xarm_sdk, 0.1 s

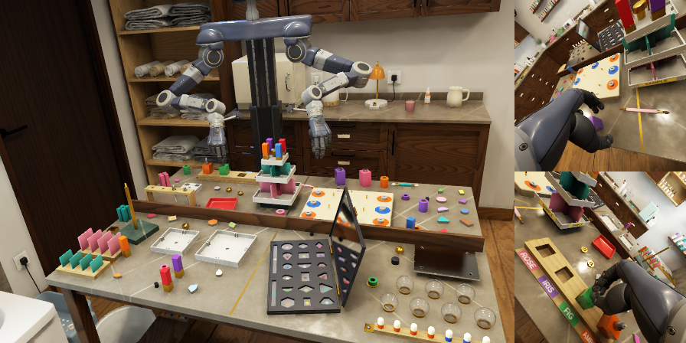R 438 -108 94, 4 1 -100, 98 18 4, 4, tips 15 35 124, 24 54 125, 6 54 125, -10 43 56, -22 42 51. L 464 300 132, 1 -2 -100, -94 -34 0, 51, tips 15 -14 124, 24 -80 125, 7 -80 125, -10 -40 66, -21 -39 59. Base. Camera 2018 389 752, -89 -20 -40, -18 98 -9
right.set_servo_cartesian([438.1, -107.7, 94.2, 177.5, -0.2, 100.2])
right.set_gripper_position(32)
right.move_thumb(14.9, 35.4, 124.1)
right.move_index(23.9, 53.8, 125.5)
right.move_middle(6.3, 54.4, 125.0)
right.move_ring(-9.9, 42.7, 56.1)
right.move_little(-22.0, 41.9, 50.5)
left.set_servo_cartesian([463.6, 299.8, 131.8, -179.8, -1.2, -70.2])
left.set_gripper_position(455)
left.move_thumb(14.9, -13.7, 124.4)
left.move_index(23.8, -80.1, 125.1)
left.move_middle(6.7, -79.9, 124.9)
left.move_ring(-10.2, -40.0, 65.8)
left.move_little(-21.4, -38.8, 59.4)
base.move(0.0, 0.0, 0.0)

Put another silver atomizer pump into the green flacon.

right.set_servo_cartesian([438.1, -107.8, 93.8, 177.5, -0.2, 100.2])
right.set_gripper_position(64)
right.move_thumb(14.9, 32.9, 124.1)
right.move_index(23.9, 56.3, 125.5)
right.move_middle(6.3, 56.9, 125.1)
right.move_ring(-10.0, 41.4, 56.1)
right.move_little(-21.3, 41.1, 50.8)
left.set_servo_cartesian([463.5, 299.7, 131.9, -179.8, -1.2, -70.2])
left.set_gripper_position(456)
left.move_thumb(15.0, -14.3, 124.4)
left.move_index(23.7, -80.0, 125.1)
left.move_middle(6.7, -80.1, 124.9)
left.move_ring(-10.3, -39.9, 65.8)
left.move_little(-20.7, -38.6, 58.8)
